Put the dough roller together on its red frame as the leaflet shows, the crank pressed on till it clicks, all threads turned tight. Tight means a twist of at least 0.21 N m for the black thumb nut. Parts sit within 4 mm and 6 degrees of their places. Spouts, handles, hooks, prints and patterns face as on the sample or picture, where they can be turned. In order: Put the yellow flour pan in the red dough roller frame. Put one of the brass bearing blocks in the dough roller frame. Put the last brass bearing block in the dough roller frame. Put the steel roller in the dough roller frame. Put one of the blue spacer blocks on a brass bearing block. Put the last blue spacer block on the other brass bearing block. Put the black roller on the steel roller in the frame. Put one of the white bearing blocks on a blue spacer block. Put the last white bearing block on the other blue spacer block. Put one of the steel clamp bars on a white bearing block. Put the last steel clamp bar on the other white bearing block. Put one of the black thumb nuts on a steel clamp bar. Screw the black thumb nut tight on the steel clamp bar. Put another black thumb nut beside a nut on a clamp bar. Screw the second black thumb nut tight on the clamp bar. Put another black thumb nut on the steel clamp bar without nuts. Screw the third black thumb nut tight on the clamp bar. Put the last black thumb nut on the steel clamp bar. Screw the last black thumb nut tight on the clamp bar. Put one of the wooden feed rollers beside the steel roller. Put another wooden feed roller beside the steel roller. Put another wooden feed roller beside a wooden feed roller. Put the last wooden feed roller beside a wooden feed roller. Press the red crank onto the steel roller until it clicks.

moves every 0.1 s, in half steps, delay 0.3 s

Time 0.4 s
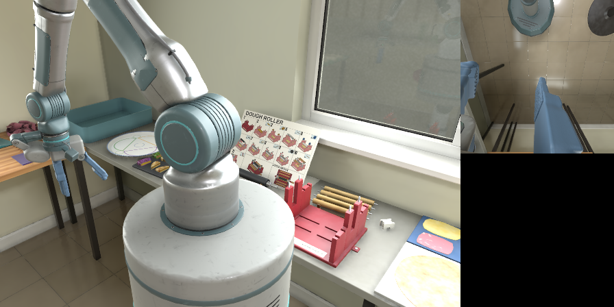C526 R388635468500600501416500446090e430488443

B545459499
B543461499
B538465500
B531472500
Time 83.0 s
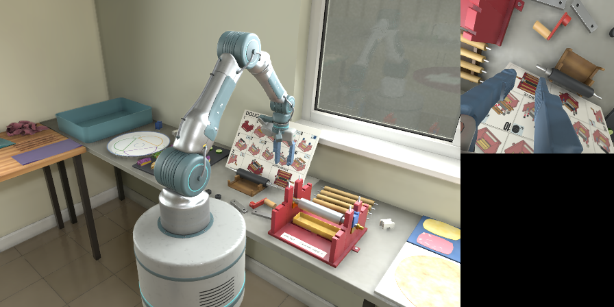C526 R549675594500600500413500550039e506549534

B564520500
B566521500
B568521500
B569521500
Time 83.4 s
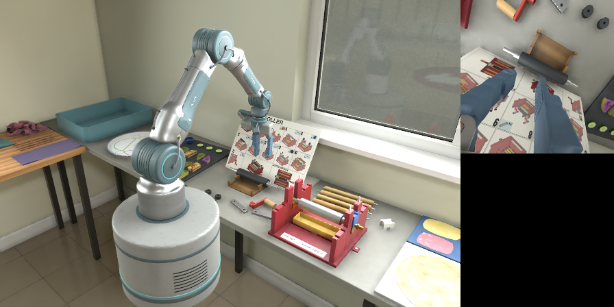C526 R527675612500600500413500550039e486549551

B570522500
B571523500
B571522500
B571522500
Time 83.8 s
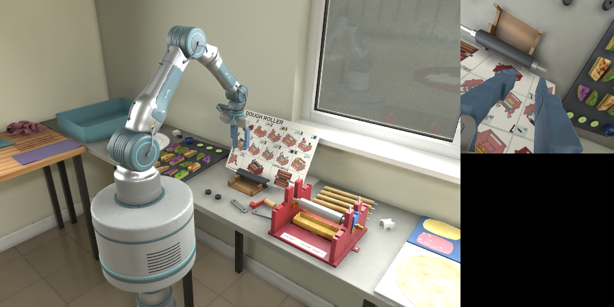C526 R504675632500600500413500550039e462549571

B571522500
B570522500
B569522500
B568521500
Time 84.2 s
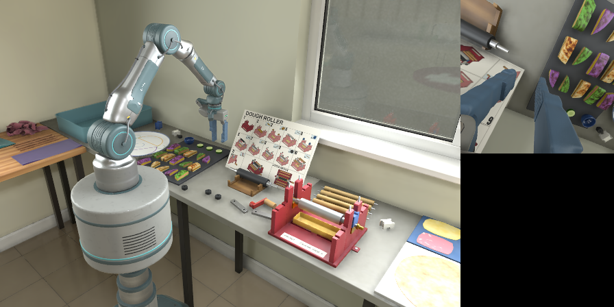C526 R479675653500600500413500550039e437549592

B566520500
B564520500
B561520500
B559519500
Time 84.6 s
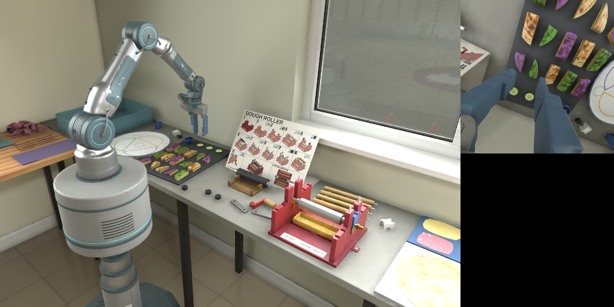C526 R454675674500600500413500550039e413549613

B556517500
B553516500
B549515500
B546515500
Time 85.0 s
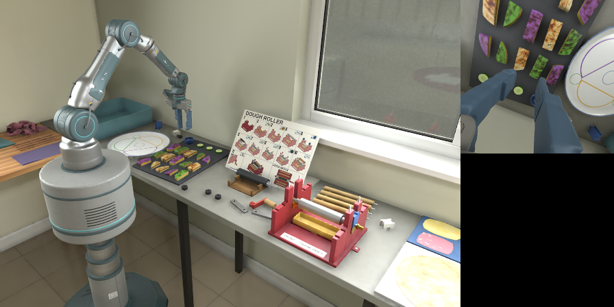C526 R433675691500600500413500550039e391549631

B542514500
B538512500
B534510500
B529509500
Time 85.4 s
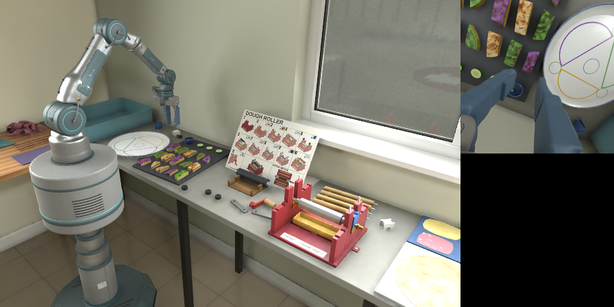C526 R418675704500600500413500550039e374549646

B525508500
B520506500
B516505500
B511503500
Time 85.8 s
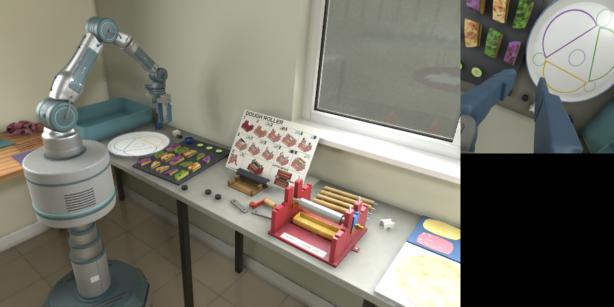C526 R405675715500600500413500550039e362549656

B506502500
hold
hold
hold
